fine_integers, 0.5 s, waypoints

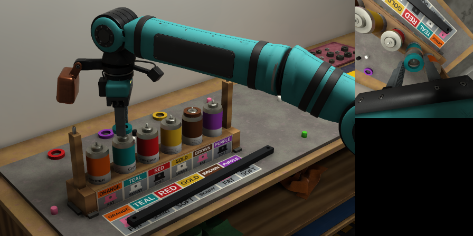R 734 59 182, 0 0 -100, -54 84 0, 44. Base. Camera 29 897 738, 49 -75 -44, -84 -55 -1
73384,5874,18227,8806,-30132,-8,4361,0,0,0

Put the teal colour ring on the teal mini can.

73366,5911,15829,8815,-30151,-16,3372,4,2,1
